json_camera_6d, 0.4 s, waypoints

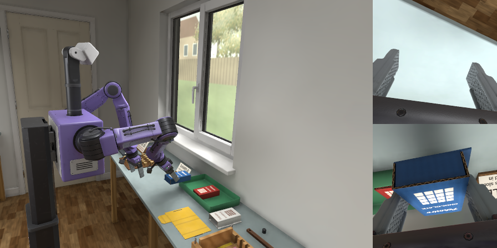R -80 312 1428, 46 75 48, -53 -20 83, 77. L -310 307 1514, 14 91 38, -69 -19 70, 94. Base. Camera 1486, 4 -98 -22
{"right": {"position": [-0.080, 0.312, 1.428], "rotation": [-0.714, 0.631, -0.305, -0.529, -0.199, 0.825], "gripper": 0.077}, "left": {"position": [-0.310, 0.307, 1.514], "rotation": [-0.709, 0.364, -0.604, -0.691, -0.188, 0.698], "gripper": 0.094}, "base": [0.000, 0.000, 0.000]}

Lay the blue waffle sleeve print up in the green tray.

{"right": {"position": [0.037, 0.317, 1.487], "rotation": [-0.730, 0.627, -0.273, -0.492, -0.203, 0.847], "gripper": 0.075}, "left": {"position": [-0.310, 0.308, 1.512], "rotation": [-0.708, 0.364, -0.605, -0.692, -0.188, 0.697], "gripper": 0.094}, "base": [0.000, 0.000, 0.000]}
